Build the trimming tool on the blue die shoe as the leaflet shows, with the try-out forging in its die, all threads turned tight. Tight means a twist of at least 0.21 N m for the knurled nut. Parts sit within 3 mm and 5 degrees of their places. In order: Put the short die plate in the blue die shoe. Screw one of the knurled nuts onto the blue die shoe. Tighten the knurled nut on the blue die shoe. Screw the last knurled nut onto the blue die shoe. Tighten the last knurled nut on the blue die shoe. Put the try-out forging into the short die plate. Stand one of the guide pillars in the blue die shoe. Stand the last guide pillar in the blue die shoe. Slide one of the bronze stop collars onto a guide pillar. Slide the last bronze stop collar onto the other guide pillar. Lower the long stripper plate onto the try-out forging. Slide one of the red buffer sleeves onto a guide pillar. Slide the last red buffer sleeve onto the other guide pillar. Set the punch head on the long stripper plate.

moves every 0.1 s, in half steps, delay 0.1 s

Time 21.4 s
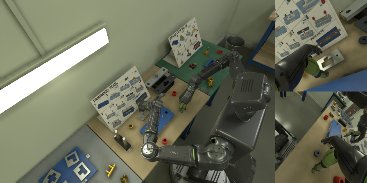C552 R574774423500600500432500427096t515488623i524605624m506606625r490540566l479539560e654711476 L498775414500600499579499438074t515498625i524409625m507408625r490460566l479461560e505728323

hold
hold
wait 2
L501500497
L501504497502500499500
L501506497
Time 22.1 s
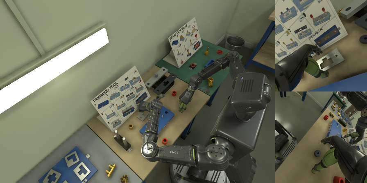C552 R574774423500600500432500427096t515488623i524605624m506606625r490540566l479539560e654711476 L498778415500600499579500438074t515498625i524409625m507408625r490460566l479461560e506729323

L501508497
L501508497
L501510497
L501510497
L501508497
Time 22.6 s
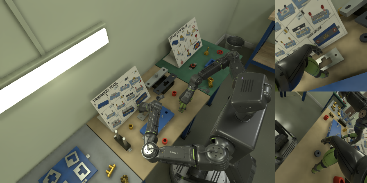C552 R574774423500600500432500427096t515488623i524605624m506606625r490540566l479539560e654711476 L498780415500600500579500438074t515498625i524409625m507408625r490460566l479461560e506730323

L501508497
L501508497
L501508497
L501508497
L501498497
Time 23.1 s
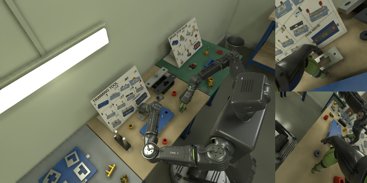C552 R574774423500600500432500427096t515488623i524605624m506606625r490540566l479539560e654711476 L498783415500600500579500438074t515498625i524409625m507409625r490460566l479461560e507731323

Lm500500501
hold
hold
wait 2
L501502497
L501504497
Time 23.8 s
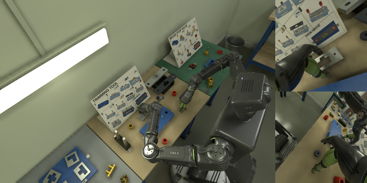C552 R574774423500600500432500427096t515488623i524605624m506606625r490540566l479539560e654711476 L498783415500600500579500438074t515498625i524409625m506409625r490460566l479461560e507731323

hold
Lm499500500
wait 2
Lt500496500i500506500m500505500
L501506497
Li500506500
L500508496t500496500i500506500m500505500
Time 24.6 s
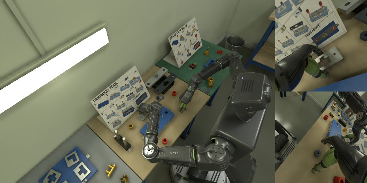C552 R574774423500600500432500427096t515488623i524605624m506606625r490540566l479539560e654711476 L498783415500600500579500438070t515497624i524414625m506411625r490460566l479461560e507732323

Lt500495500i500506500m500505500
Li500505500
Li499500500m500505500
L502510495t500494500m500505500
hold
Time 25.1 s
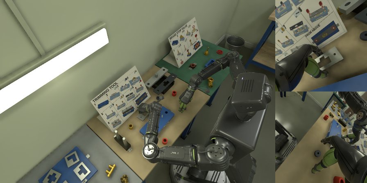C552 R574774423500600500432500427096t515488623i524605624m506606625r490540566l479539560e654711476 L498783415500600500579500438064t514496624i524418625m506416625r490460566l479461560e507732323

Lt501494500m500504500
L500508496t501494500m500500501
L500510496t501493500
hold
Lt500493500
hold
Lt500493500
hold
L500508496
Lt501498500
Lt501486500i500506500m500506500r500500499l500500499
L500510496t502473496i499513499m500512498r500500497l501500497
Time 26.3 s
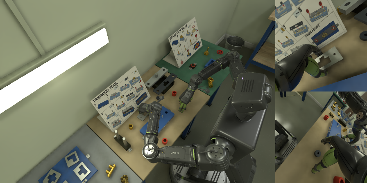C552 R574774423500600500432500427096t515488623i524605624m506606625r490540566l479539560e654711476 L498783415500600500579500438057t515490624i523418625m506418625r490460566l478461559e507732323

Lt503464492i499518497m500517496
Lr500500497l501499497
Lt503464491i499518497m500518496r500500497l501499497
Li499518497
Lr500500497l500500498
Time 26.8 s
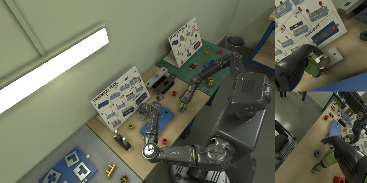C552 R574774423500600500432500427096t515488623i524605624m506606625r490540566l479539560e654711476 L498783415501600500579500438052t515487624i524420625m507420625r490460562l479460555e507732323

Lm499517496r500499497l500500498
L501508497
L501502497r500499497l500499498
L500496496
L500490496
L501482497r500499499l500499499
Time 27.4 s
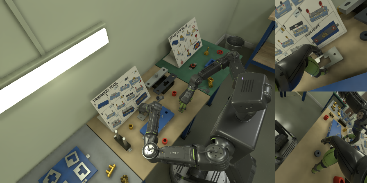C552 R573774423500600500432500427096t515488623i524605624m506606625r490540566l479539560e654711476 L498783415501600500579499438052t515487624i524420625m506420625r490459557l478459552e507731323

L501476497
L509462491501502502500
L520442478r500498499
L531434465500504500500
L541438453
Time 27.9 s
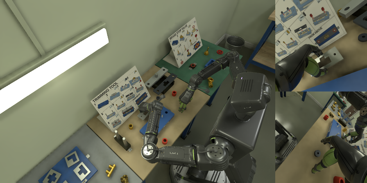C552 R573774423500600500432500427096t515488623i524605624m506606625r490540566l479539560e654711476 L500776413500600500578500438052t515487624i524420625m506420625r490458556l478459551e505729321

L546448446500504500500e489478463
L550458441500506500500e490478460
L553472438
L554486437499504498500
L547500448499504498500
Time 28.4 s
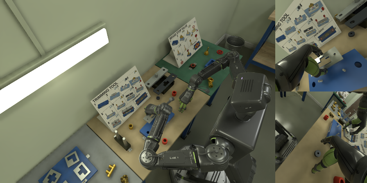C552 R574774423500600500432500427096t515488623i524605624m506606625r490540566l479539560e654711476 L514764397500600500576500435052t515487624i524420625m506420625r490457556l478458551e503724309

L530512463
L516514480499502498500
hold
hold
hold
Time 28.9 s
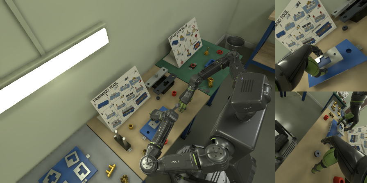C552 R573774423500600500432500427096t515488623i524605624m506606625r490540566l479539560e654711476 L519766391501600500574499433052t515487624i524420625m506420625r490457556l478458551e504726305

hold
hold
Rt500511501i500485501m500488500 L502500499
L500502500502500499500
Rt500513501i500487500m500488500 L500500500
Rt500512500i500490500m500488500
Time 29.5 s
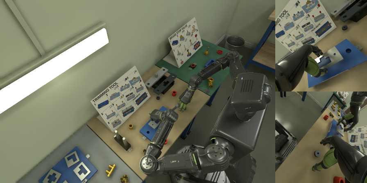C552 R573774423500600500432500427081t515498624i524591626m506596625r490540566l479539560e654711476 L519767391501600500574499433052t515487624i524420625m506420625r490457556l478458551e504727305

Rt500513500i500488500m500488500
Rt500512500i500489500m500488500
Rt500509500i500495500m500495500
Rt500503500i500498500m500495500
Rt500503500m500496500
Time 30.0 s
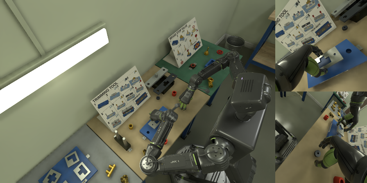C552 R573774423500600500432500427050t515514624i524578626m506581625r490540566l479539560e654711476 L519767391501600500574499433052t515487624i524420625m506420625r490457556l478458551e504727305

Ri500497500m500497500r500500499
Ri500499500
L504498498501500502500
Ri500501500 L504500498
L501502497
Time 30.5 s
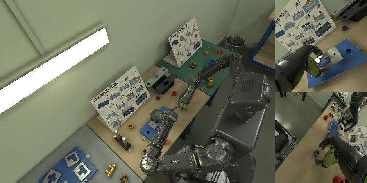C552 R573774423500600500432500427046t515516624i524577626m506578625r490540566l479539560e654711476 L519767391501600500574500433052t515487624i524420625m506420625r490457556l478458551e504727305

L499500498
L501502497
L502502499
L502504499
L501504497
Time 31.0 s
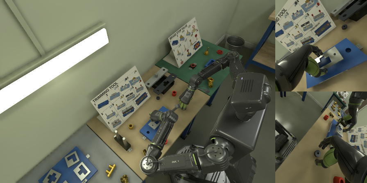C552 R573774423500600500432500427046t515516624i524577626m506578625r490540566l479539560e654711476 L519769391500600500574500433052t515487624i524420625m506420625r490457556l478458551e504728305

L501506497
L501506497
L501508497
L501506497
L502506499
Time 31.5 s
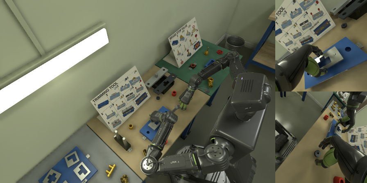C552 R573774423500600500432500427046t515516624i524577626m506578625r490540566l479539560e654711476 L519772391500600500574500433052t515487624i524420625m506420625r490457556l478458551e505730304

L502506499
L502506499
L501504497502500499500
L501500497
L501494497
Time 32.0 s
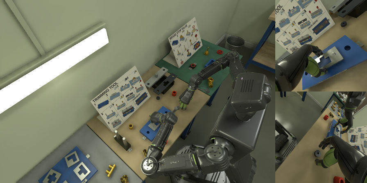C552 R574774423500600500432500427046t515516624i524577626m506578625r490540566l479539560e654711476 L519775391501600501574500433052t515487624i524420625m506420625r490457556l478458551e505731304

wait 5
Lt502469493i498516498m500515496
L501496497t501487499i499507500m500506499
Lt500501500i500499500m500499500
L501494497t500503500i500497500m500497500
Lt500504500i500495500m500496500
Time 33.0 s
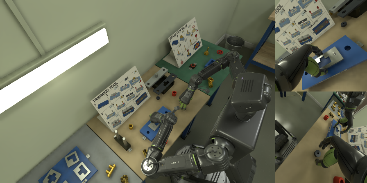C552 R573774423500600500432500427046t515516624i524577626m506578625r490540566l479539560e654711476 L519775391501600501574500433054t515488625i523419626m506419625r490457556l478458551e505731304

L502494499t500512500i500488500m500488500r500502504l500500502
L502496499t500509500i500492500m500492500r500501503l500501503
L501494497t500505500i500496500m500496500r500502507l501502506
L501486497t500499500r500501504
L501476502500498500500r499500504l500500503
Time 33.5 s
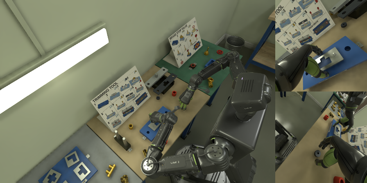C552 R574774423500600500432500427046t515516624i524577626m506578625r490540566l479539560e654711476 L519774391501600501574500433075t515499625i524409626m506409625r490458560l478460554e505731304

L506468528500490500500r500500502l500500502
L507466560498480501500r500500502l500500502
L510472590499476503500l501501502
L512482607499474503500r500500502
L513494613500472500500r500501501e534490631
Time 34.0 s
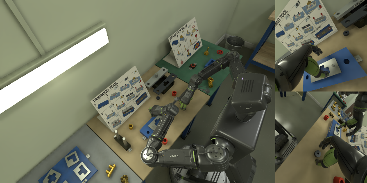C552 R573774423500600500432500427046t515516624i524577626m506578625r490540566l479539560e654711476 L520766406500600501583500444073t515497625i524409626m506410625r490459565l479461559e507730328

L512502611500470500500r500501501e547490625
L513510609501470502500e559496618
L512518607501470502500e570494612
L511528596499472503500e570476601
L510530581501474502500e566464585
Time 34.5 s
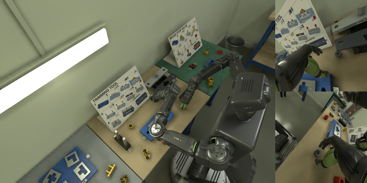C552 R574774423500600500432500427046t515516624i524577626m506578625r490540566l479539560e654711476 L523769434500600499594500467073t515497625i524409626m506410625r490460566l479461559e520728354

L503532553503484501500e549478558
L499534523
L497522506
hold
L501498497501500502500
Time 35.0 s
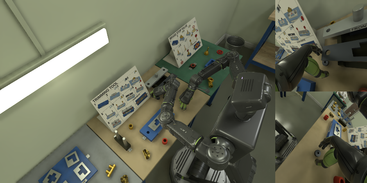C552 R574774423500600500432500427046t515516624i524577626m506578625r490540566l479539560e653711476 L524777447499600499598500479073t515497625i524409626m506410625r490460566l479461559e531724367

hold
L501498497
hold
hold
hold
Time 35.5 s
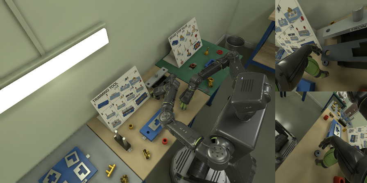C552 R574774423500600500432500427046t515516624i524577626m506578625r490540566l479539560e654711476 L524777447499600499598501479073t515497625i524409626m506410625r490460566l479461559e531724367

L500504496501490497500t500489500i500510500m500512500
L499510494501482497500
L501520493t500490500i500510500m500510500
L502526495500494500500t500497500
L500518496t500498500i500504500
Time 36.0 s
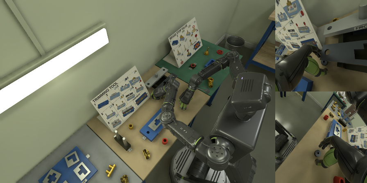C552 R574774423500600500432500427046t515516624i524577626m506578625r490540566l479539560e653711476 L524781446500600499599500487051t515487625i524420626m506422626r490460566l479461559e532726368

L501502497502500499500t500498500m500501500
Li500502499m500502499
L501498497t500492499i500505499m500505499r500500498l500500498
Lt500495500i500505500m500505500r500500501l500500501
Lt500495500m500504501r500500501l500500501
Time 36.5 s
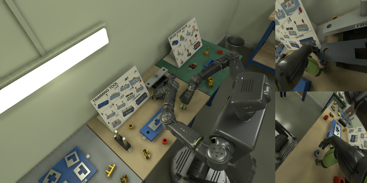C552 R574774423500600500432500427046t515516624i524577626m506578625r490540566l479539560e653711476 L524783447500600500599500488039t515480624i523426625m506426625r490460565l479461559e533727368

Lt500496500i500504500m500504500l500500501
Lt500496500i500505500m500505500
Lt500496500i500505500m500505500
Lt500496500i500505500m500505500
Lt500495500i500505500m500505500
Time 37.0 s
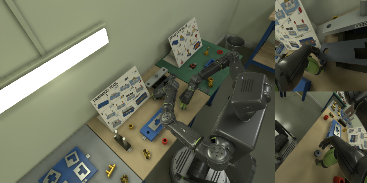C552 R574774423500600500432500427046t515516624i524577626m506578625r490540566l479539560e653711476 L524783447500600500599500488029t515476625i523432625m506432625r490460566l479461560e533727368

Lt499500500i500503500m500505500
Lt500501500i500500499m500505500
Lm500505500
Lm500506500
Lt501491498i500504500m500502499r500500499l500500499
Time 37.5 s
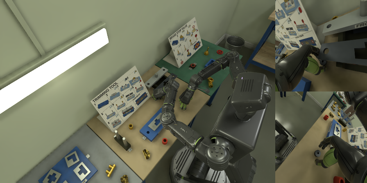C552 R574774423500600500432500427046t515516624i524577626m506578625r490540566l479539560e653711476 L524782447500600500599500488026t515477625i524434625m506439626r490460566l479461560e533727368

Lt501483496i499507499m500504497r500500497l501500497
Lt501478494i499509498m499506496
L500496496t501481495m499508496r500500497l501499497
L499488489t502481495i499510497r500500497l501500497
L495476478500498500500i498511497r500500497
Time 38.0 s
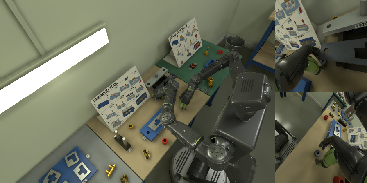C552 R574774423500600500432500427046t515516624i524577626m506578625r490540566l479539560e653711476 L524782446500600500599500488020t514472624i524434625m506441624r490460563l479461556e533727368

L489464449500488500500t502486496m500504498r500500497l500500498e465486478
L482460421500476500500t502488497i498510497m500503499r500500497l500500498e449472464
L478462396500468500500t502485496i498511497l500500498e438464447
L475466382500464500500t502483495i498512496m500504498r500499498l500499498e436456441
L475468377497462499500t502481494i498513496m500506498e441444436
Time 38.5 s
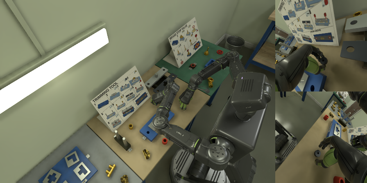C552 R573774423500600500432500427046t515516624i524577626m506578625r490540566l479539560e653711476 L519773424500600501599500510019t514472624i524434625m506442624r491460558l479461553e518719355

L475468377497462499500r499499498e447430435
L475468377497462499500i498514496r499499499l500499499e453416434
Re500506500 L478472378497462499500e462410434
L478472383497460499500e474414435
L479476393497460499500t504483495i498516495m500502499r500499499l500499499e483422439
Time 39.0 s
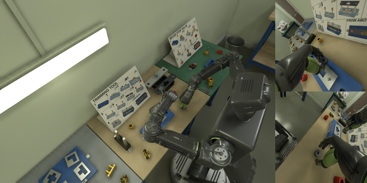C552 R574774423500600500432500427046t515516624i524577626m506578625r490540566l479539560e654711476 L514766396500600500592500540016t513470623i524434625m506445623r490459557l478459551e507703340

L485492417497472499500e491444453
L490502448e496466471
L495506473e498480483
hold
L501498497
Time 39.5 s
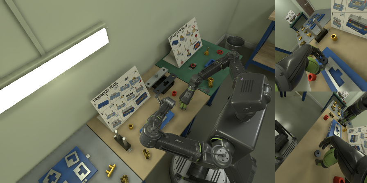C552 R574774423500600500432500427046t515516624i524577626m506578625r490540566l479539560e654711476 L510765380500600500584500554016t514470624i524435625m506445623r490458556l478458550e505690330

hold
hold
Lm500501500r500499500
hold
hold
L503500494506500503500
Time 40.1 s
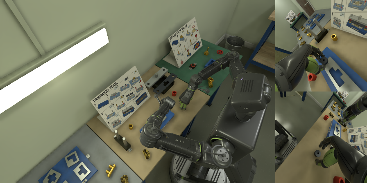C552 R574774423500600500432500427046t515516624i524577626m506578625r490540566l479539560e654711476 L510765380500600499584501554016t514470624i524435625m506444624r490457556l478458550e505689330

L507502492514500509500
L506502490517500511500
L506502490515500510500
Lt505482495i497516495
hold
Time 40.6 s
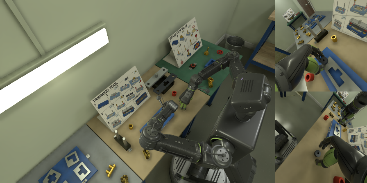C552 R574774423500600500432500427046t515516624i524577626m506578625r490540566l479539560e654711476 L511766379493599509584501554016t514470624i524435625m506444624r490457556l478458550e504690327

hold
hold
L503498496
Li497518494
hold
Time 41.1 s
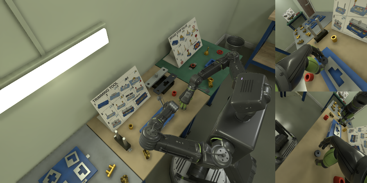C552 R574774423500600500432500427046t515516624i524577626m506578625r490540566l479539560e654711476 L512766379492599510584501554016t514470624i524434626m506444624r490457556l478458550e504690327

hold
L501500497m501500500
L501504497
L501508497
L501510497
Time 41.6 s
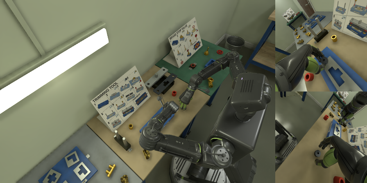C552 R574774423500600500432500427046t515516624i524577626m506578625r490540566l479539560e654711476 L512767379493599510584501554016t515470624i523434626m506444624r490457556l478458550e504691327

L501510497503500501500
L501510497
L501510497
L501508497
L501508497
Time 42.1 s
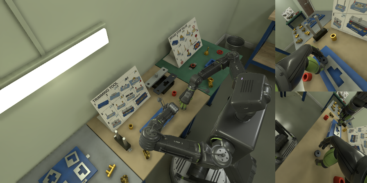C552 R574774423500600500432500427046t515516624i524577626m506578625r490540566l479539560e654711476 L512770379492599511584501554016t515470624i523434626m507444624r490457556l478458550e504693327

L501508497
L501506497
L501498497i498517494m500499501
hold
hold
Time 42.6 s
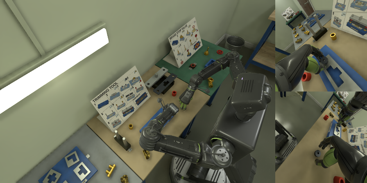C552 R574774423500600500432500427046t515516624i524577626m506578625r490540566l479539560e654711476 L512771379492599511584501554016t515470624i524434626m506444624r490457556l478458550e504694328

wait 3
L495498498486546494500
L490496499474594489500t504478493i497519493m500503499e495472457
L490496499480610493500t504478492i497520493e494470433
L490498499493612499500t504476492i497521493m500504499e494476408
L493498499500614500500e499484396
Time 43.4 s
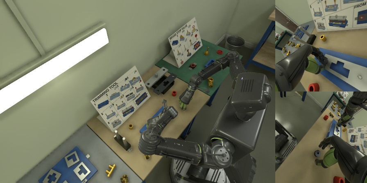C552 R574774423500600500432500427046t515516624i524577626m506578625r490540566l479539560e654711476 L510771379501600499600499492016t515470624i524435625m507444624r490457556l478458550e502688314

L496498500500614500500
L496498500500610500500e510490404
L498498501502606499500t505477492i497522492
L500498500502580499500e513476466
L502498499502550499500
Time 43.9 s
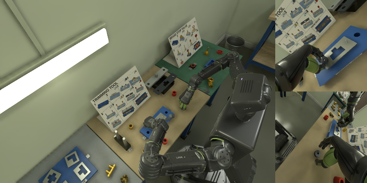C552 R573774423500600500432500427046t515516624i524577626m506578625r490540566l479539560e654711476 L508771380500600499553499415014t515469624i524434626m507445625r490457556l478458550e504685294

L504498498499536498500
L505498497499532498500
L505500497499532498500i495521492m499501499
L505500497499532498500e506476520
L504498495499532498500i496523491e500498504
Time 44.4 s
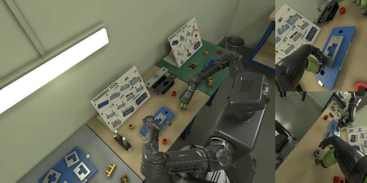C552 R573774423500600500432500427046t515516624i524577626m506578625r490540566l479539560e654711476 L508771381500600500517500401014t515468624i525433626m506445625r490457556l478458550e506677296

L503498496500530500500e495518498
L504500498500530500500t504480492i498523492m500501500
L506498499497532499500e485564472
L505498497497532499500i496524491
L504498495499532498500e490566481
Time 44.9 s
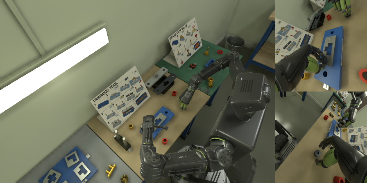C552 R574774423500600500432500427046t515516624i524577626m506578625r490540566l479539560e654711476 L508771381499600500487500401014t514467624i525433626m506445625r490457556l478458550e505684293

L504498495499532498500
L504498495498536496500e492556502
L505498497496558497500t506481493i495522492
L507498496497578499500
L507498496499568498500
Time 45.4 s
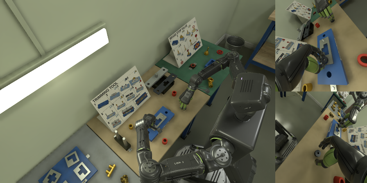C552 R574774423500600500432500427046t515516624i524577626m506578625r490540566l479539560e654711476 L508771382499600500445500417014t515467623i524432626m506445625r490457556l478458550e502701294

L506498494498536496500
Lt504481493i497524492
hold
hold
L509498491497496499500t502490497i499513497
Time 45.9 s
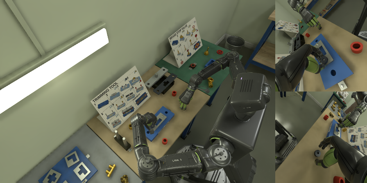C552 R574774424500600500432500427046t515516624i524577626m506578625r490540566l479539560e654711476 L508771383500600501427500432014t515467624i523432626m506445625r490457556l478458550e501703297

L512496489497494499500t501500500i501500500m500501500
L510496490498492496500t501502500i500498500m500498500
L510498490498484496500t501503500i500496500m500496500
L510498490496456497500t501510500i500491499m500484499r500501502l500501501
L509498491496428497500t501511500m501481499r500503503l501502505e509466466
